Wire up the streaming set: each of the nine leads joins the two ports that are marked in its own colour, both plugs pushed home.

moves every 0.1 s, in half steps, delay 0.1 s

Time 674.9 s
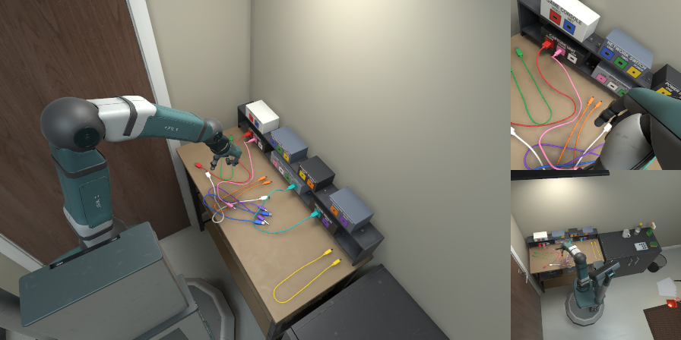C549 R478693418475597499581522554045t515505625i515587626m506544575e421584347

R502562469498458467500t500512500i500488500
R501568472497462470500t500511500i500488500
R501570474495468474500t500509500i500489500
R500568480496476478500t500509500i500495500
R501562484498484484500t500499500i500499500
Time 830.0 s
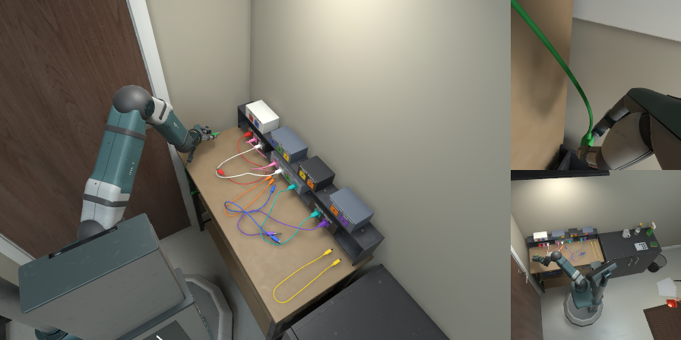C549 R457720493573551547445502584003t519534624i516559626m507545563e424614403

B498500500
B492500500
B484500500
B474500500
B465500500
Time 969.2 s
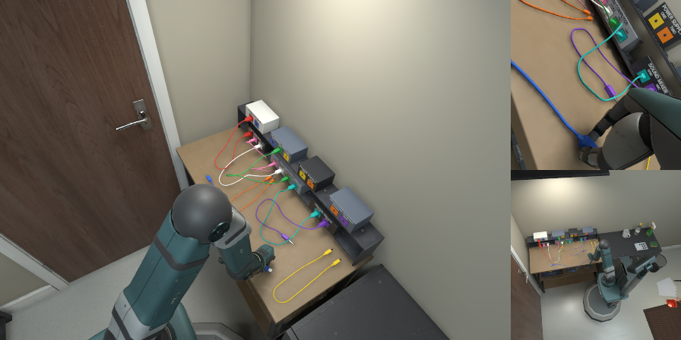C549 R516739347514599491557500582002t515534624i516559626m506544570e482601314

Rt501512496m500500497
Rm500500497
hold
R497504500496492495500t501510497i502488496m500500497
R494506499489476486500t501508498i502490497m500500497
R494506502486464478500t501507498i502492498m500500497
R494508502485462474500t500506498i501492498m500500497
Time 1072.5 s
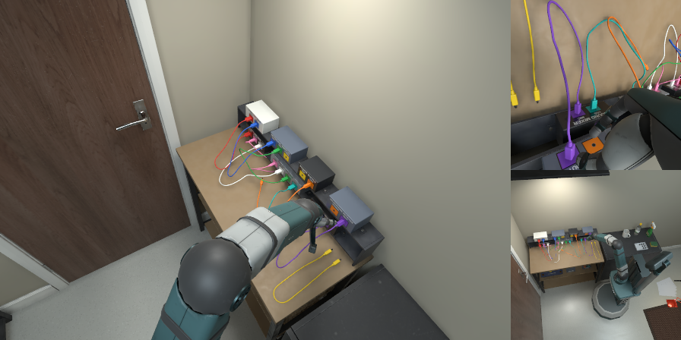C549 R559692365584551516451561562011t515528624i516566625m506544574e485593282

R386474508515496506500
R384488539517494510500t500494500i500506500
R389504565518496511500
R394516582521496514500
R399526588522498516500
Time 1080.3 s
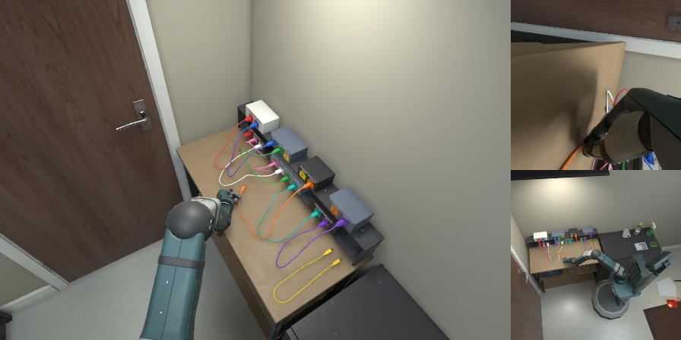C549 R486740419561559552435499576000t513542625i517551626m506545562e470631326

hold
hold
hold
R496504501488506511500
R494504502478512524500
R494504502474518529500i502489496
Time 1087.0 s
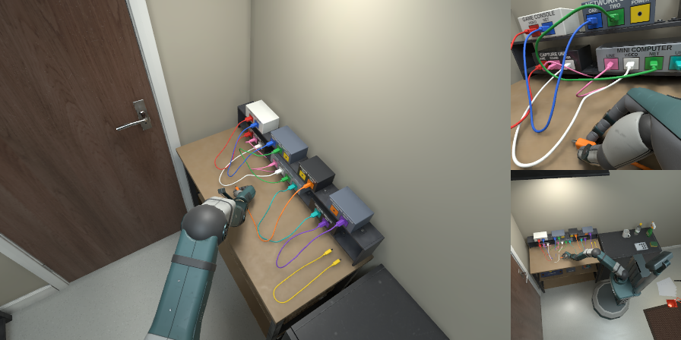C549 R489740428459566563583500555000t517535625i516557625m506544573e478636327

Rm500500497
Ri502486495m500500497
Rm500500497
hold
Rt500514495m500500497
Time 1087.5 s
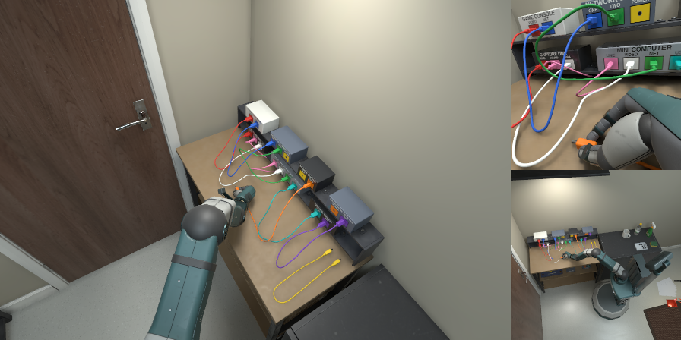C549 R489740428459566563583500555000t517536624i516557625m507544568e478636327

R502500499t501516495i503484494m500500497
R499484498498500501500t501517494m500500497
R498466497500502503500i503483493m500500497
R496444495501502504500t500512496i502488495m500500497
R496430491500504507500t500507498i501492498m500501498
R495416484500508513500
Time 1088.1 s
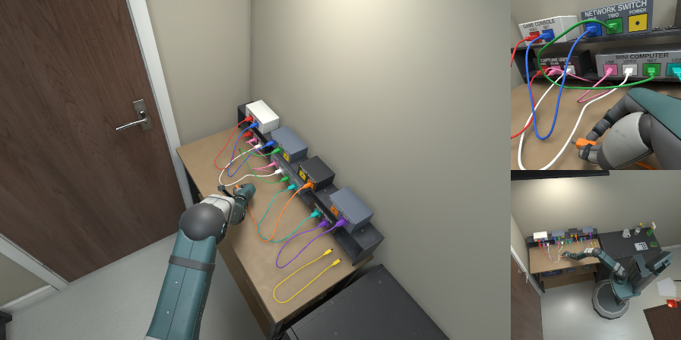C549 R489732427458565563584502554000t516536624i516558625m507544564e477627323

R497408472500512520500i501492497
R500406457501518524500t501508497i501490496
R505408446499520528500t501510497i501489496
R509414436498524531500t501512496i502488496
R513422428500528533500t501514495i502486495
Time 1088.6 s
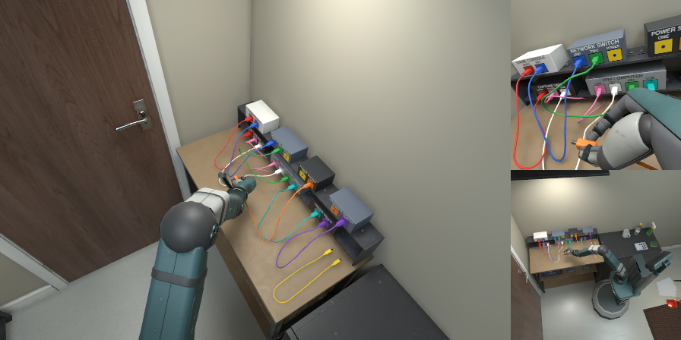C549 R489707416455556570589521541001t516535624i516558625m507545563e474606307

R520428423501530534500t502516495i503485494
R526436418501532534500t502517494i503483493
R533446413501536534500
R540454410502538536500
R547464413502540533500
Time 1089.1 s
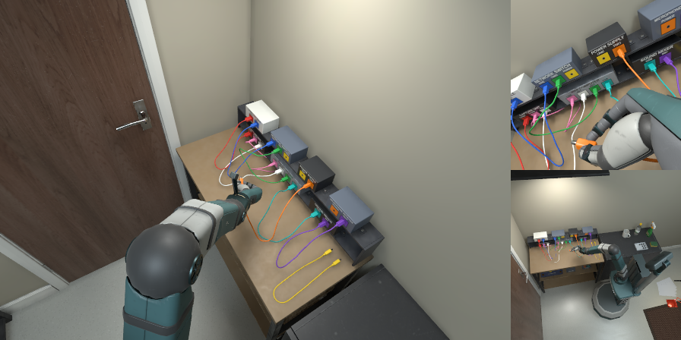C549 R498687392465540585585552511000t516536624i516557625m507545563e472591284

R552474416502540533500
R559484421504542532500
R564492425503544530500
R570500433504544529500
R576506441506544528500
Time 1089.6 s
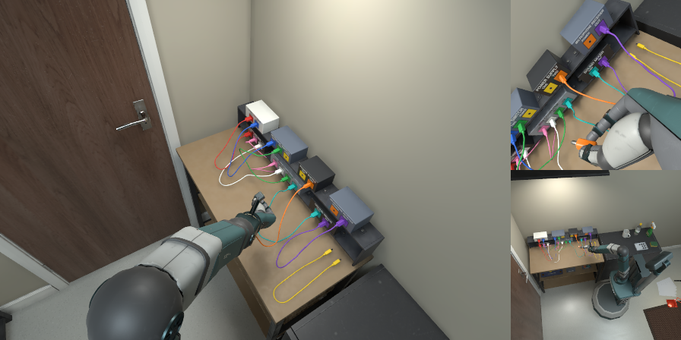C549 R512683373487531594567573485000t516536624i516557625m507545563e471586269

R583518451506546528500
R590526463508546527500
R594534482507542522500
R596544498506536521500
R594548512505530516500
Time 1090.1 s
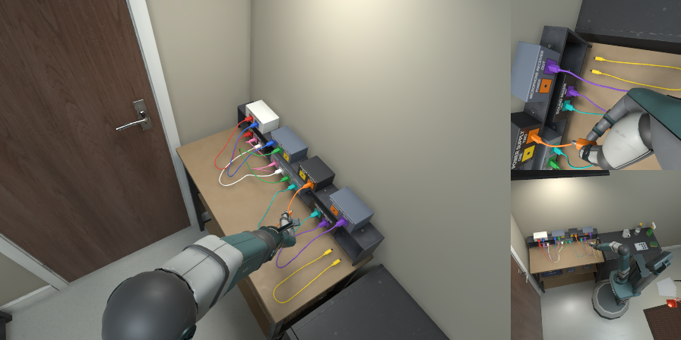C549 R536689364519525595538587469000t516536624i516557625m507545563e479589275

R588546521504524509500
R578540527504516505500
R566534525501510502500
R555528524500506500500
R544522519
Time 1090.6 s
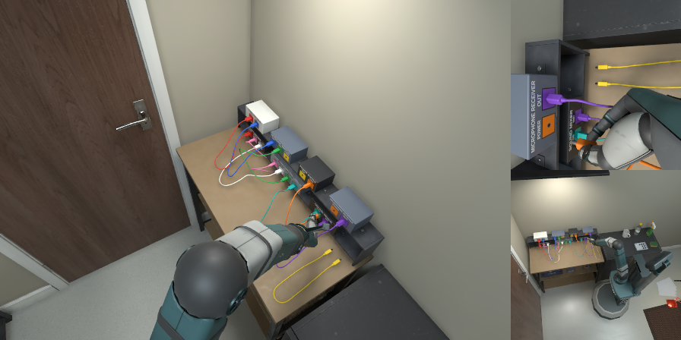C549 R557700371533524591526591466000t516536624i516557625m507545563e492598288

R534516515500502500500
R524512512t503512496i502488496m500500499
R515506506t500507498i501492498
R506502501
R502500499500500500500t499508498
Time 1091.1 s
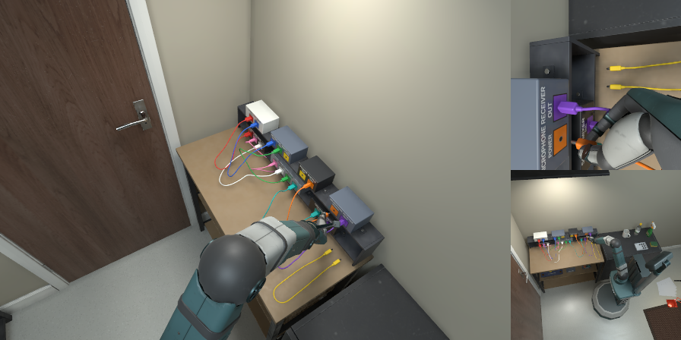C549 R564704375535525591525590466001t516536624i516558626m507545562e496602291

hold
hold
R502498503497498500500
R505498504494498502500
R508498504492498503500
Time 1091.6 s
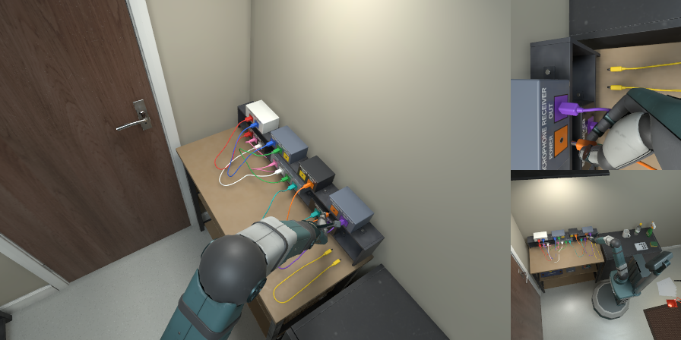C549 R564703375534526590526590465001t515536624i516558626m507545562e496602291

R509498506491498504500
R509498506491498504500
R509498506492498503500
R506498505496498501500
R506498505
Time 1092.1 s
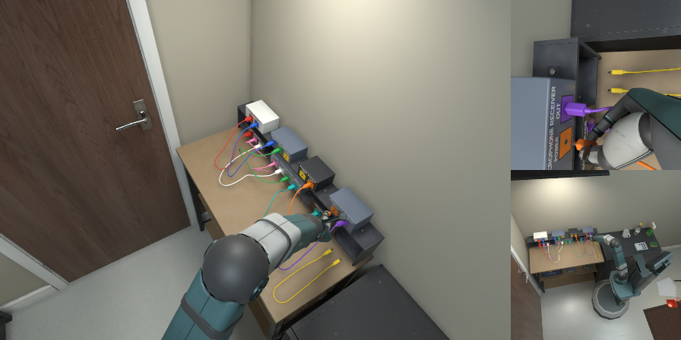C549 R566703376531534589523588459001t515536624i516558626m507545562e497603292

R506500505
R509500506
R509500506
R508500507t501510497i502490496m500500501
Rt502511497i502488496
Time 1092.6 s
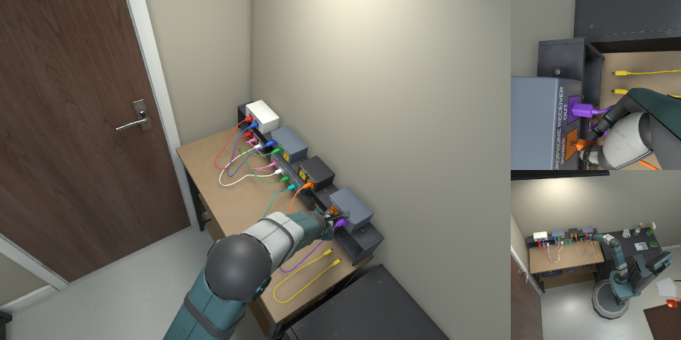C549 R568703377531534589523588458001t514536624i516558626m507545562e498604293

R505500506t502513496i502486495
Rt502515495i502485495
R504498505t503516495i503483494
Rt503517494i503481493
R502498506500498500500
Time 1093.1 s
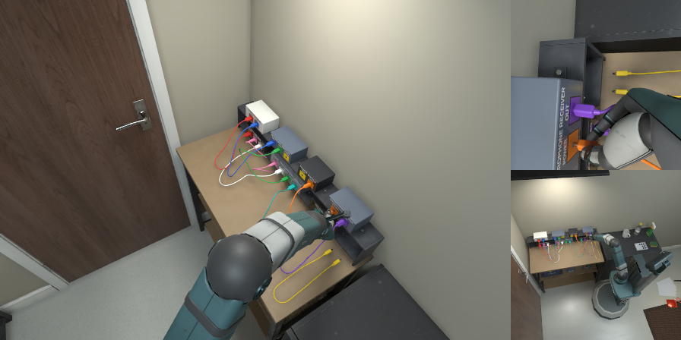C549 R569703377531534589523588458000t513537624i516558626m507545563e498604293

R502500506t503517494
Rt504519492i504479491
R504498505t504526489i505473487
R505498506t505526489i506472487
Ri505472487
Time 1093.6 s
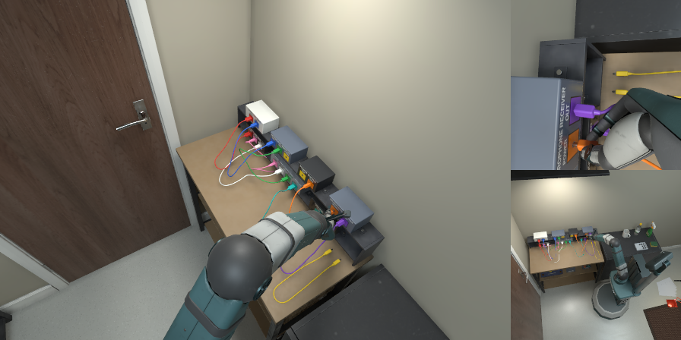C549 R569704377531535589523588458000t513537624i516558626m507545563e499605293

R504496509
R506496511
R506496511
R507496510
R508496511
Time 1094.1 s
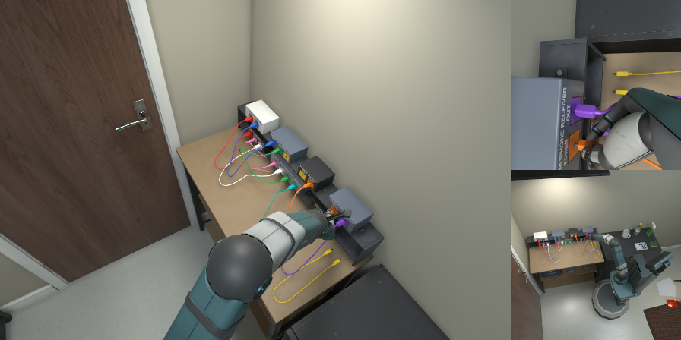C549 R569703377531535588523588457000t513538624i516558626m507545563e499605293

hold
R510496513
hold
R510496513
hold
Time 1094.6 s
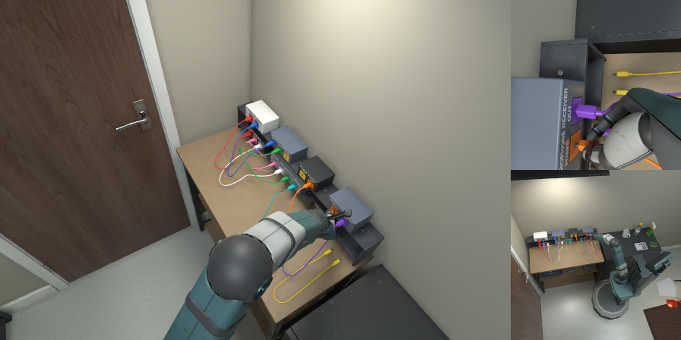C549 R569703377531535588523587457000t512538624i516558626m507545563e499605293

hold
R500496510t506528487i506470485
R495496506t507530486i507468483
R495498506
Rt506531485
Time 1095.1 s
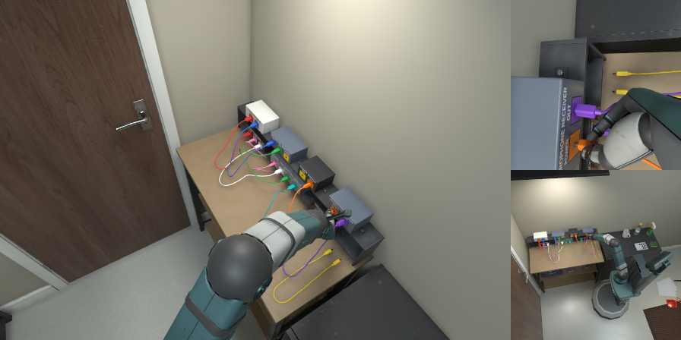C549 R569703377531535588523588458000t513538624i516558626m507545563e498604293

hold
hold
R499496506
R500496507t505530486i506469484
hold
